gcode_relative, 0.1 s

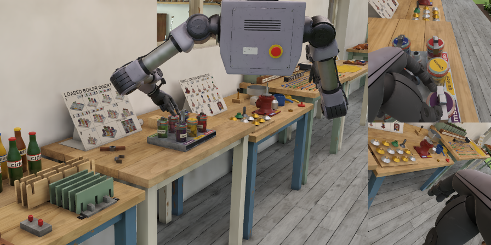R 496 -330 317, 6 0 -100, 100 0 6, 96, tips 15 -12 123, 26 105 124, 5 106 125, -16 106 122, -40 102 103. L 385 339 171, -24 -54 -81, -96 23 13, 11, tips 15 -29 124, 22 -65 126, 5 -44 64, -12 -42 56, -28 -40 52. Base. Camera -1636 159 709, 96 6 -28, 7 -100 2

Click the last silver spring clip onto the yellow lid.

T2 G91 G1 X-3.7 Y21.4 Z-3.3 A-0.3 B-0.1 C0.0 S17.5
T2 M100 (middle) 0.0 -0.6 1.1
T2 M100 (ring) 0.1 -0.4 1.8
